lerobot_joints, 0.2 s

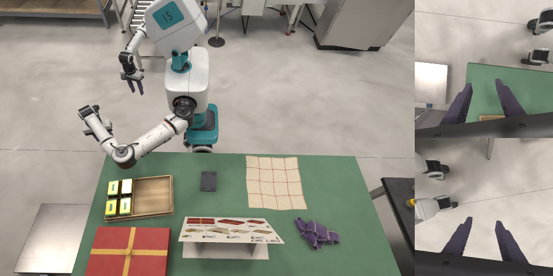R joints 99 42 -99 117 95 -85 4, 390 -151 963, 0 0 -100, 94 -33 0, 51. L joints 89 46 -88 96 -90 90 -26, 492 227 961, 1 -3 -100, -97 -25 0, 51. Torso joints 387. Base. Camera -42 867 2017, -2 -53 -84, -100 0 2
{"right_j1.pos": 99.2, "right_j2.pos": 41.9, "right_j3.pos": -98.6, "right_j4.pos": 117.3, "right_j5.pos": 95.0, "right_j6.pos": -84.9, "right_j7.pos": 3.8, "right_grip.pos": 40, "left_j1.pos": 89.4, "left_j2.pos": 46.1, "left_j3.pos": -87.8, "left_j4.pos": 95.8, "left_j5.pos": -89.6, "left_j6.pos": 90.1, "left_j7.pos": -26.0, "left_grip.pos": 40, "t1.pos": 387.2, "forward.pos": 0.0, "left.pos": 0.0, "turn_left.pos": 0.0}

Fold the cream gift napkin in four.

{"right_j1.pos": 98.5, "right_j2.pos": 38.7, "right_j3.pos": -98.0, "right_j4.pos": 115.6, "right_j5.pos": 94.9, "right_j6.pos": -84.9, "right_j7.pos": 6.4, "right_grip.pos": 40, "left_j1.pos": 89.5, "left_j2.pos": 40.2, "left_j3.pos": -87.9, "left_j4.pos": 93.3, "left_j5.pos": -89.9, "left_j6.pos": 91.0, "left_j7.pos": -38.9, "left_grip.pos": 40, "t1.pos": 388.0, "forward.pos": -0.3, "left.pos": 0.0, "turn_left.pos": 0.0}
